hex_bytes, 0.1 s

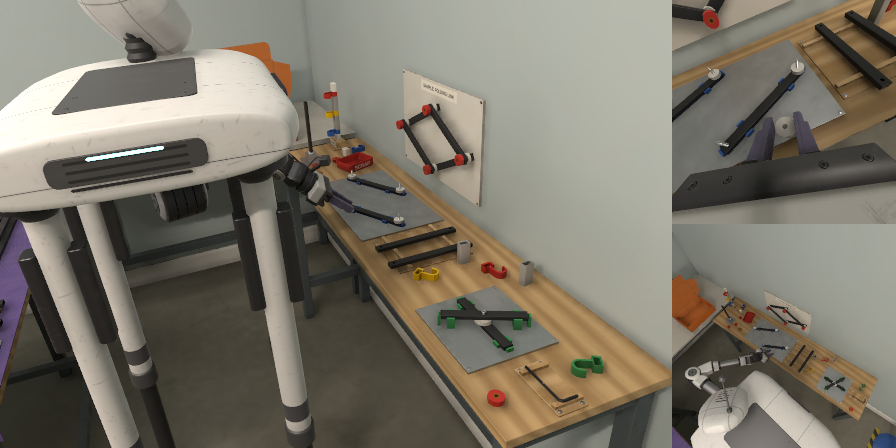R -24 659 1354, 77 64 7, 10 -1 -100, 27. Base. Camera 723, -4 47 88, 100 9 0

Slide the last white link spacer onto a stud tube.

7E06E77CE87F7F2797FFF800800800
